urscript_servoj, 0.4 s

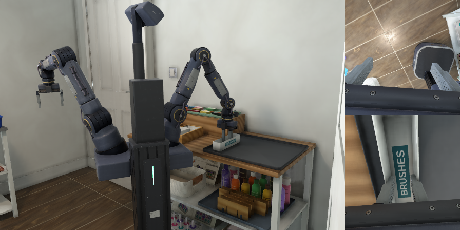R joints 79 9 -13 120 5 32 -35, 56 -525 42, 0 1 -100, -87 -49 0, 30. L joints 19 9 -3 82 -18 82 -20, 399 436 275, 0 0 -100, 0 -100 0, 110. Torso joints 484. Base. Camera -1397 293 552, 93 -31 -21, -32 -95 -2
servoj([1.3736, 0.1534, -0.2308, 2.0928, 0.0827, 0.5576, -0.6050]) # right
rq_move(185) # right
servoj([0.3246, 0.1523, -0.0511, 1.4370, -0.3199, 1.4288, -0.3484]) # left
rq_move(0) # left
set_torso([0.484])
set_base([0.000, 0.000, 0.0000])

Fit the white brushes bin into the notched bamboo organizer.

servoj([1.3577, 0.0877, -0.2403, 2.0810, 0.0487, 0.6319, -0.5743]) # right
rq_move(167) # right
set_base([0.000, 0.000, -0.0001])
